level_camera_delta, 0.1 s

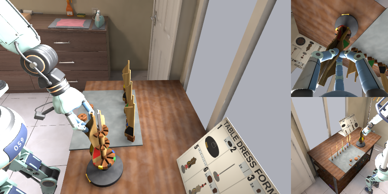R -173 467 424, 40 91 -11, -4 13 99, 0, tips 0 -10 146, 1 6 143, -8 4 146. Base. Camera 717, 4 61 79, 100 -7 0

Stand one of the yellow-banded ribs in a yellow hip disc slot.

R500501500500500500512t501519489i485487487m524488482
